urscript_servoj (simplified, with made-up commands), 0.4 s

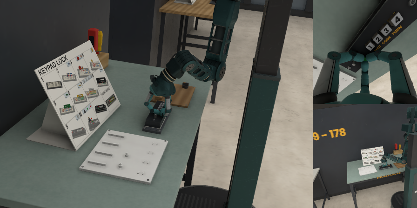R joints -68 1 117 -33 -93 -132, 260 280 42, 0 0 -100, -99 -17 0, 7, tips 0 -11 135, 11 6 136, -10 6 136. Torso joints 725. Base. Camera 1 1753 744, 17 -90 -40, -97 -22 9
servoj([-1.1816, 0.0226, 2.0417, -0.5787, -1.6301, -2.2952])
rq_move(244)
set_thumb([0.000, -0.011, 0.135])
set_index([0.011, 0.006, 0.136])
set_middle([-0.010, 0.006, 0.136])
set_torso([0.725])
set_base([0.000, 0.000, 0.0000])

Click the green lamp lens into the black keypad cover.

servoj([-1.1786, 0.0182, 2.0003, -0.5749, -1.5957, -2.2750])
rq_move(240)
set_thumb([0.000, 0.007, 0.121])
set_index([-0.013, -0.008, 0.112])
set_middle([0.014, -0.008, 0.112])
set_base([0.000, 0.000, 0.0002])
